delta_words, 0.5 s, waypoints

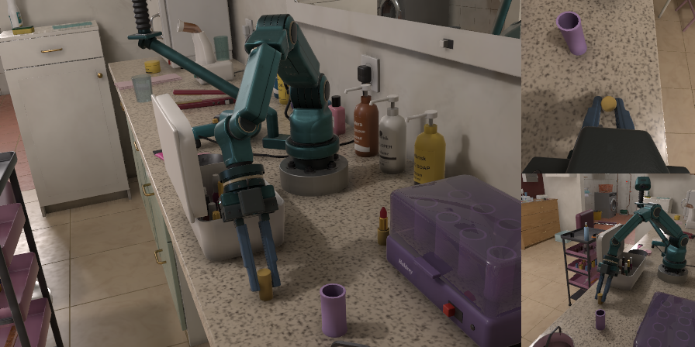R -34 456 697, 14 85 -51, -96 0 -26, 20. Camera 484, -3 38 93, 100 9 0

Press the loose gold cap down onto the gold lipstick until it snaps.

R right 24 up 53 away 15 tipaway 0 close 20
